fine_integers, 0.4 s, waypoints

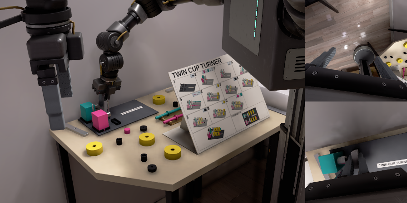R 540 -484 66, 24 -25 -94, -85 -52 -9, 14. L 561 333 438, 0 0 -100, 0 -100 0, 110. Camera 466 846 668, -9 -90 -42, -99 12 -4
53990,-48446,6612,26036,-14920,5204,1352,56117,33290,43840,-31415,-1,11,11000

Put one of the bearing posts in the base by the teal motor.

54399,-48486,6297,25770,-14638,4102,0,56054,33232,43880,-31420,-88,7,11000
